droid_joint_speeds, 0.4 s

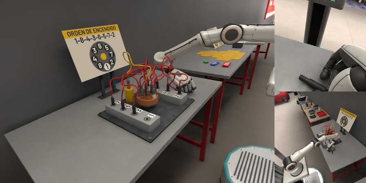R joints -18 79 38 -131 -133 81, 616 140 818, -5 -35 -94, -99 12 0, 15, tips 25 40 155, 25 93 157, 9 62 105, -14 57 94, -30 56 84. Torso joints 588. Base. Camera 178 1125 1328, 61 -67 -43, -76 -65 -7

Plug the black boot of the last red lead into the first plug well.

[0.00, 0.00, -0.01, 0.00, 0.00, 0.00, 0.89, 0.000, 0.000, 0.000, 0.000, 0.000, 0.000, 0.000, 0.000, 0.000, 0.000, 0.000, 0.000, 0.000, -0.002, 0.000, 0.000, 0.000, 0.000, 0.000]
